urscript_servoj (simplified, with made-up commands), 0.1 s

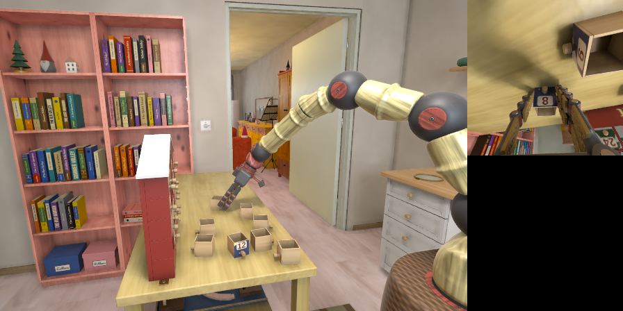R joints 62 29 32 67 44 31 -75, 490 -663 34, 52 -22 -82, 38 93 -1, 49. Torso joints 60. Base. Camera 650 369 448, -19 -96 -19, -98 20 -2
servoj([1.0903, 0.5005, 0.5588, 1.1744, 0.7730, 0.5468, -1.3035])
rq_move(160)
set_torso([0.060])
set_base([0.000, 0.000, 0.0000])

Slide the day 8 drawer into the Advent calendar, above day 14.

servoj([1.0897, 0.4922, 0.5520, 1.1806, 0.7605, 0.5536, -1.2888])
rq_move(171)
set_base([0.000, 0.000, 0.0001])
